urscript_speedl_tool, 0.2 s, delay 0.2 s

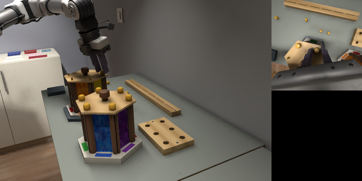R -136 221 821, 17 96 20, 77 0 -64, 30. Base. Camera 388, -2 35 93, 100 5 0

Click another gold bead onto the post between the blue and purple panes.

speedl(in_tool([0.146, -0.130, 0.022, 0.04, -0.14, -0.45]), a=5)
rq_move(178)
set_base([0.000, 0.000, 0.00])
